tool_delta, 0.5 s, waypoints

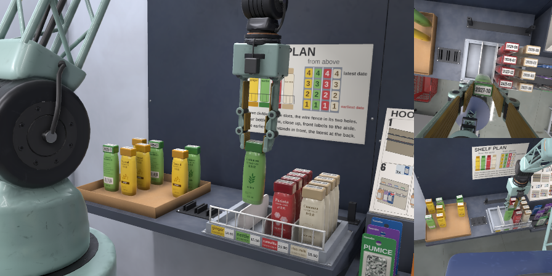R 130 192 1027, -2 100 1, 85 2 -52, 48. Base. Camera 453, 0 18 98, 100 -2 0

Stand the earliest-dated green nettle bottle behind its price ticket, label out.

R500508500498500500494 B500500500
